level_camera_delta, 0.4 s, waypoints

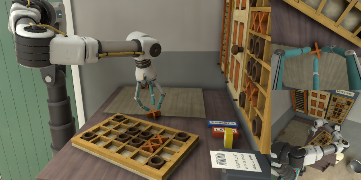R 59 395 937, 17 95 25, -80 -1 60, 35, tips 0 -23 199, 21 12 200, -21 12 200. Base. Camera 458, -1 32 95, 100 4 0

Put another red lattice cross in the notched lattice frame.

R507532508500502497501t500500500i499499500m501499500 B500500500
